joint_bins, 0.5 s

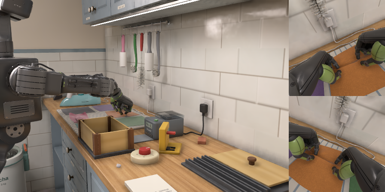R joints 80 -8 -90 41 -130 55 -95, 673 108 26, 9 32 -94, 96 -28 0, 2, tips 17 35 122, 16 59 123, 6 43 70, -10 40 63, -21 39 57. L joints 75 23 -65 35 91 -55 -9, 702 197 26, -11 -32 -94, -96 28 1, 0, tips 17 -37 121, 17 -57 122, 6 -43 69, -10 -40 62, -21 -39 56. Torso joints 436. Base. Camera -303 -1184 406, 65 74 -17, 75 -66 -1

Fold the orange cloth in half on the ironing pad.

128 128 128 128 128 128 128 78 127 122 129 128 132 128 128 128 129 128 128 129 128 128 128 128 129 128 129 128 128 129 0 128 124 128 128 132 128 128 128 124 128 127 125 127 128 125 128 128 128 128
